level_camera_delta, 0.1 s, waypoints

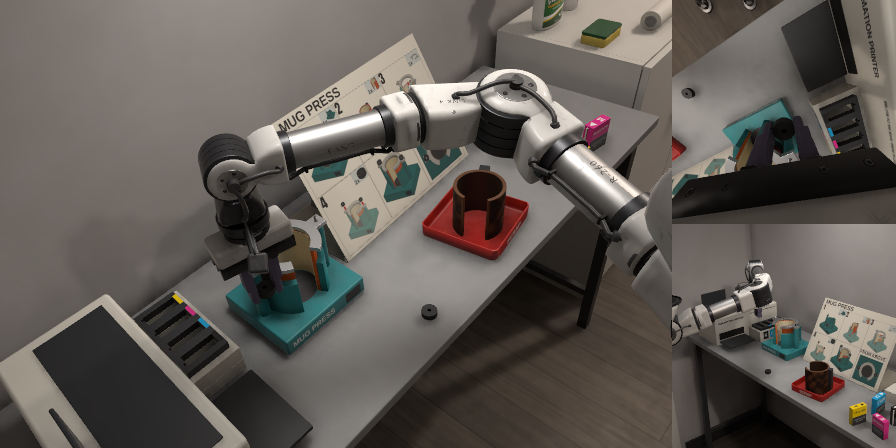R -179 631 579, 1 100 0, -86 1 -52, 27. Base. Camera 816, -8 66 74, 99 12 0

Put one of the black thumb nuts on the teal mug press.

R470495565500431500474 B500500500
